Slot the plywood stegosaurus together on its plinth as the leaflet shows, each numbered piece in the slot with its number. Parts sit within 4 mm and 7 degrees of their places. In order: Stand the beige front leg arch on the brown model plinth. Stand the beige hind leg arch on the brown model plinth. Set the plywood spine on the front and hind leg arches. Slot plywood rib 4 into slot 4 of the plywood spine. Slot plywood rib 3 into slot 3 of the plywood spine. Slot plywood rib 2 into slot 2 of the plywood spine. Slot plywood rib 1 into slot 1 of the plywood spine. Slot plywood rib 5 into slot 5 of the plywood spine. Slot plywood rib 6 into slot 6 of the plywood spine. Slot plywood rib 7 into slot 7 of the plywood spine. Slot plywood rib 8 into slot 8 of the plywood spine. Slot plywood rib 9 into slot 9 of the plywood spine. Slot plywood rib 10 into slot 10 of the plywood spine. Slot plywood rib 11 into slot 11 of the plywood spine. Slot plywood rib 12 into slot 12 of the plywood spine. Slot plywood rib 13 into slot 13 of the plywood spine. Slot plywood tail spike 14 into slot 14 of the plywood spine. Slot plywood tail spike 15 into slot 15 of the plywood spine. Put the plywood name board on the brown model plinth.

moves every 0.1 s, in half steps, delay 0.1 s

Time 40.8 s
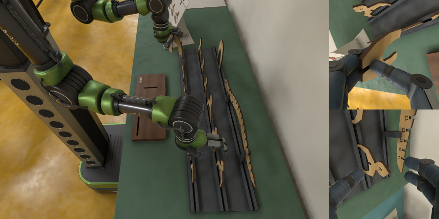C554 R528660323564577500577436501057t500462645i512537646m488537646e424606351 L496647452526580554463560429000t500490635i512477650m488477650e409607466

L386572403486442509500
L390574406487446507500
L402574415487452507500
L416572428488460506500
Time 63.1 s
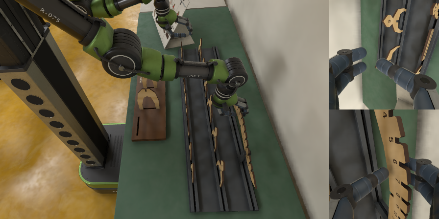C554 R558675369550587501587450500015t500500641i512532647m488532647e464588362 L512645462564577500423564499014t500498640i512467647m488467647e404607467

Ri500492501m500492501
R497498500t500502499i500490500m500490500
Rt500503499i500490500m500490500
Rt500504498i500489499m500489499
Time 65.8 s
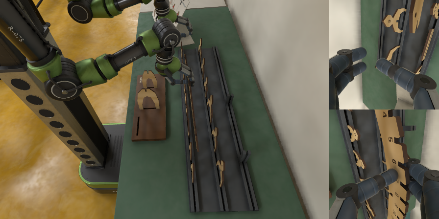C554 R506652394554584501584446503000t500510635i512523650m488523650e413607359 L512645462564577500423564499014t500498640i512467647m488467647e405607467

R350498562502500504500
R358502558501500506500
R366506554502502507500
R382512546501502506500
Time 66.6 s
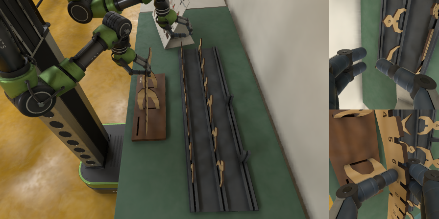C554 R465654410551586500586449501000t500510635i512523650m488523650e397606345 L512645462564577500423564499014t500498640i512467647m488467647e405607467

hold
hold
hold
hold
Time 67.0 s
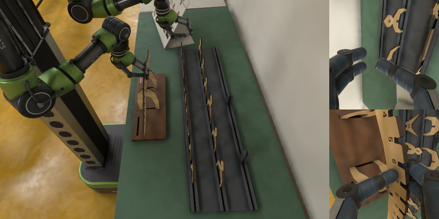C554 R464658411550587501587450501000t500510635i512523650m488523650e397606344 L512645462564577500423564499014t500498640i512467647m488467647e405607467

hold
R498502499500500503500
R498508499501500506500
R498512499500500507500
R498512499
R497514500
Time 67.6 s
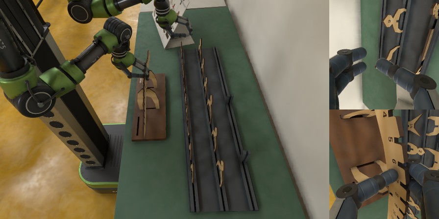C554 R464659411548588501588452501000t500510635i512523650m488523650e397606345 L512645462564577500423564499014t500498640i512467647m488467647e405607467

R497514500
R497514500
R498512499
R498514499
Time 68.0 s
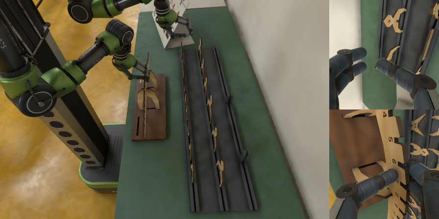C554 R464662411547588501588453501000t500510635i512523650m488523650e397606345 L512645462564577500423564499014t500498640i512467647m488467647e405607467

R498514499
R497514500
R497512500
R497512500
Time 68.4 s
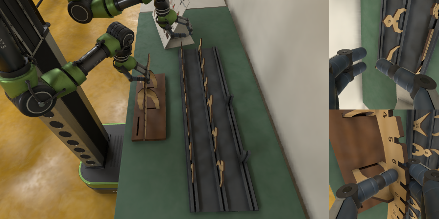C554 R464664411547588501588453501000t500510635i512523650m488523650e397606345 L512645462564577500423564499014t500498640i512467647m488467647e405607467

R497510500
hold
hold
hold
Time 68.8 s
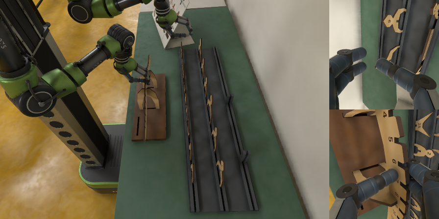C554 R464666411547588500588453502000t500510635i512523650m488523650e397606345 L512645462564577500423564499014t500498640i512467647m488467647e405607467

Rt500495503i500507500m500507500
Rt500492506i500512500m500512500
Rt500488508
Rt500491506i500510500m500510500
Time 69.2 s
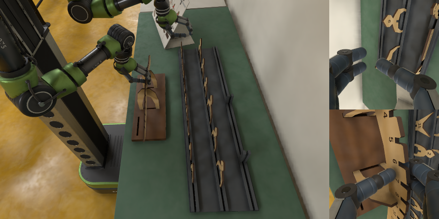C554 R464666411547588501588453501007t500505639i512530650m488530650e397606345 L512645462564577500423564499014t500498640i512467647m488467647e405607467

Rt500498500i500502498m500502498
Rt500502498
Rt500503497i500499498m500499498
Ri500499498m500499498
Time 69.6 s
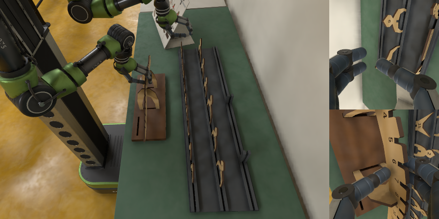C554 R464666411547588501588453501015t500502641i512534649m488534649e397606345 L512645462564577500423564499014t500498640i512467647m488467647e405607467

Ri500499498
hold
Rm500500499
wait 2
R498484499 L503502490
R497466498 L507506480502500501500
R496444499 L514510468502498504500
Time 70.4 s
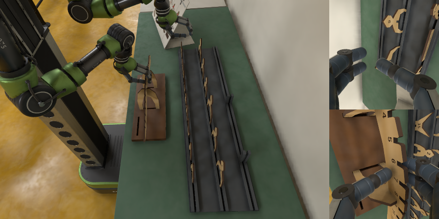C554 R464665411547588501588453501013t500503640i512532647m488533647e397606345 L512645461564577500423564499014t500498640i512467647m488467647e405607467

R498432496 L518512461504498505500
R510438477498494496500 L522514451504500505500
R524454453495490494500 L523516447504500505500
R540476425493484492500 L525518444502500507500
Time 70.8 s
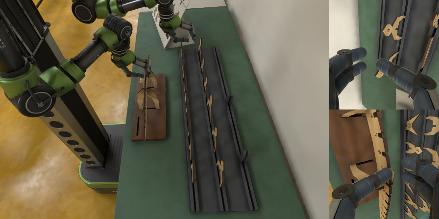C554 R464655409548588501588452503013t500503640i512532647m488533647e397606345 L516648455562578502422562500014t500498640i512467647m488467647e410607467

R553490404492480491500 L525518441502500507500
R561502388489474492500 L526518439502500507500
R569510377488472493500 L526520437504500508500
R574518370486470495500 L527522438504500508500
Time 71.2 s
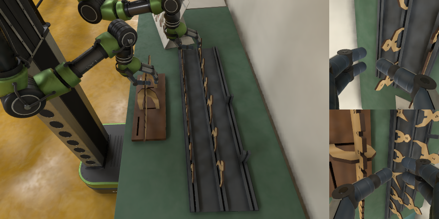C554 R474653394551586504585449516013t500503640i512532647m488533647e391605344 L520651445559581504419559501014t500498640i512467647m488467647e417607465

R579522364485470496500 L529522436504500508500
R580524362484468498500 L527522438502500507500
R580526362484468501500 L527522438502500507500
R579530364483470502500 L527524442502500507500
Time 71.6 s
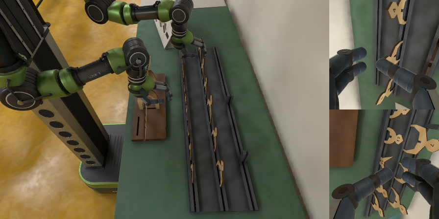C554 R487657372551585507579449534013t500503640i512532647m488533647e389605351 L525655435555583506417555502014t500498640i512467647m488467647e427605461

R578530365483470502500 L525524444502500507500
R571532373483472502500 L523526447504500505500
R567534383485474503500 L520528450504500505500
R558536401488478503500 L517530458502500504500
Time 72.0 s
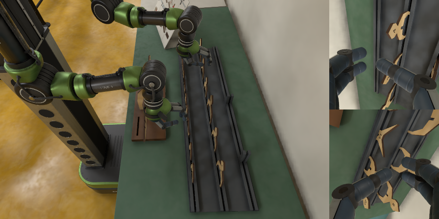C554 R500662351549587509573454551013t500503640i512532647m488533647e398607357 L530660426552585508415552503014t500498640i512467647m488467647e435602455

R548538418489482502500 L514532465502500504500
R530540447 L509538479
R515540474 L502540491
R504530491497498500500 L498530499
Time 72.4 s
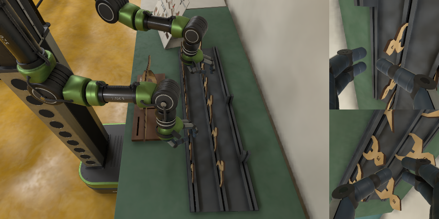C554 R508669338547588510568458560013t500503640i512532647m488533647e408607357 L532666420550586509413550504014t500498640i512467647m488467647e441600451

hold
hold
hold
hold
hold
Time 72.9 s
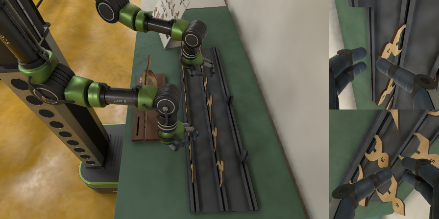C554 R508672337546588509568458561013t500503640i512532647m488533647e409607356 L532669420550586509413550504014t500498640i512467647m488467647e442599451

L499498502
R500498503
L498498503
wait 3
L499506502498500499500
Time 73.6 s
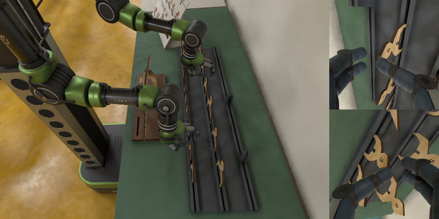C554 R509672337546588509568458561013t500503640i512532647m488533647e409607356 L532669420550586509413550504014t500498640i512467647m488467647e442599451

L499514502
L499532502
L499546502
L500550500
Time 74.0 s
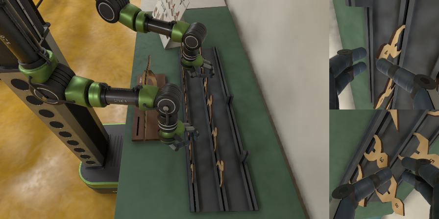C554 R508672337546588509568458561013t500503640i512532647m488533647e409607356 L532672420550586508414550503014t500498640i512467647m488467647e442599451

L499544502
L497528500
hold
hold
